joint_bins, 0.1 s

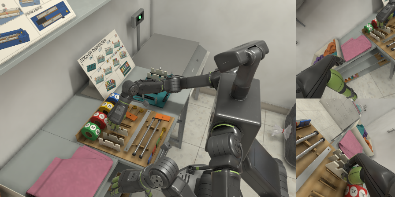R joints 62 6 -53 78 60 -74 -34, 543 83 861, 25 -2 -97, 10 100 1, 1, tips 15 39 125, 24 55 126, 6 56 126, -9 40 65, -21 39 59. L joints 140 107 -100 125 -91 95 -161, 311 440 1019, -1 0 -100, -100 0 1, 96, tips 15 12 123, 21 -106 124, 4 -106 125, -13 -107 122, -28 -104 102. Torso joints 328. Base. Camera 147 783 1792, 23 -70 -68, -95 -31 0

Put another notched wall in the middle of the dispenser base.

129 136 133 137 133 122 128 0 128 128 128 128 128 128 128 128 128 128 128 127 128 128 128 128 128 128 128 128 128 128 255 128 128 128 128 128 128 128 128 128 128 128 128 128 128 128 128 128 128 128
